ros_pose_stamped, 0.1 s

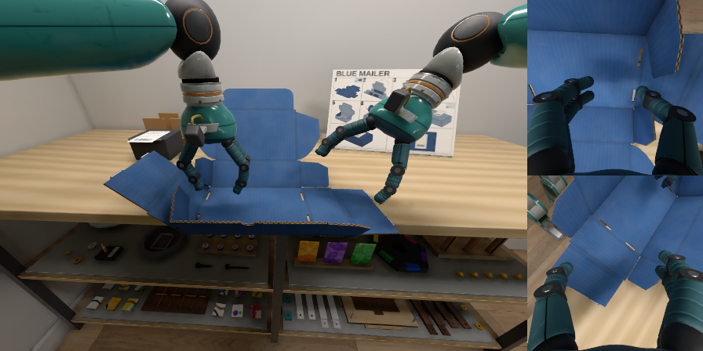R 500 -169 86, -5 54 -84, 75 57 32, 121, tips 0 -70 146, 12 68 147, -12 67 147. L 491 88 61, -1 -2 -100, 2 100 -2, 60, tips 0 39 145, 12 -38 146, -12 -38 147. Base. Head 0 30. Camera 198 0 246, 87 0 -50, 0 -100 0
right_pose: {position: {x: 0.5003, y: -0.1693, z: 0.0864}, orientation: {x: -0.392, y: -0.876, z: -0.246, w: 0.137}}
right_gripper: {position: 0.1209}
right_thumb: {thumb_x: 0.0000, thumb_y: -0.0704, thumb_z: 0.1457}
right_index: {index_x: 0.0115, index_y: 0.0681, index_z: 0.1467}
right_middle: {middle_x: -0.0115, middle_y: 0.0672, middle_z: 0.1467}
left_pose: {position: {x: 0.4907, y: 0.0880, z: 0.0613}, orientation: {x: -0.011, y: -1.000, z: 0.009, w: 0.003}}
left_gripper: {position: 0.0597}
left_thumb: {thumb_x: 0.0000, thumb_y: 0.0390, thumb_z: 0.1453}
left_index: {index_x: 0.0115, index_y: -0.0375, index_z: 0.1464}
left_middle: {middle_x: -0.0115, middle_y: -0.0381, middle_z: 0.1466}
base: {forward: 0.0000, left: 0.0000, turn_left: 0.000}
head: {pan: -0.002, tilt: 0.519}

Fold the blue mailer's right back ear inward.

right_pose: {position: {x: 0.5113, y: -0.1752, z: 0.0912}, orientation: {x: -0.495, y: -0.799, z: -0.277, w: 0.199}}
right_gripper: {position: 0.1092}
right_thumb: {thumb_x: 0.0000, thumb_y: -0.0684, thumb_z: 0.1458}
right_index: {index_x: 0.0115, index_y: 0.0561, index_z: 0.1467}
right_middle: {middle_x: -0.0115, middle_y: 0.0552, middle_z: 0.1467}
left_pose: {position: {x: 0.4938, y: 0.0859, z: 0.0303}, orientation: {x: -0.011, y: -1.000, z: 0.011, w: 0.001}}
left_gripper: {position: 0.0600}
left_thumb: {thumb_x: 0.0000, thumb_y: 0.0393, thumb_z: 0.1453}
left_index: {index_x: 0.0115, index_y: -0.0373, index_z: 0.1465}
left_middle: {middle_x: -0.0115, middle_y: -0.0373, middle_z: 0.1465}
base: {forward: 0.0001, left: 0.0001, turn_left: 0.000}
